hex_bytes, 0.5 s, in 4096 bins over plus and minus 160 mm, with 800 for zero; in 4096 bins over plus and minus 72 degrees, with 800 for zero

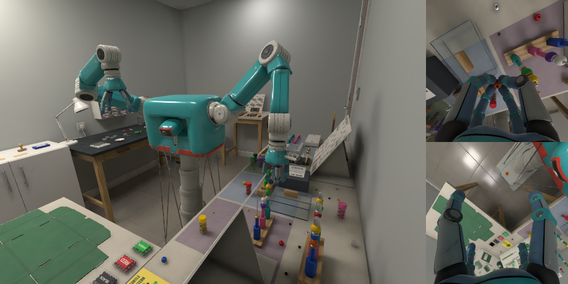R -405 99 856, 0 100 0, 85 0 -53, 126, tips 0 -73 123, 72 0 123, 0 72 123, -72 0 123. L 210 361 654, -1 100 -1, -18 -2 -98, 11, tips 0 12 123, 12 0 123, 0 -12 123, -13 0 123. Base. Camera 496, -1 29 96, 100 5 0

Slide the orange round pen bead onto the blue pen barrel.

80080080080080080000080080080080080080080080080080080080065CB9C4C27CD7DE667FFF800800800800800800800800800800800800800800800
